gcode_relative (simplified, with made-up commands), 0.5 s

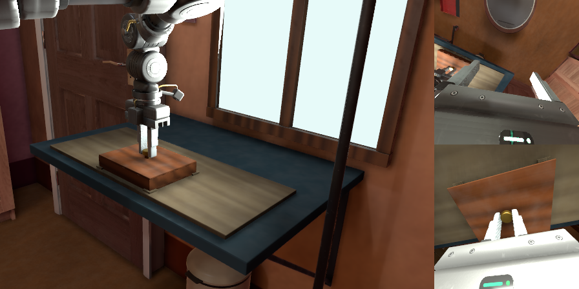R 526 -267 64, 1 0 -100, -26 -97 0, 24. L 315 34 338, 0 0 -100, 0 100 0, 110. Camera -203 -779 407, 86 38 -34, 42 -90 5

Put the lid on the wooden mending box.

T1 G91 G1 X0.4 Y-0.3 Z8.5 A0.0 B0.0 C0.0 S69.9
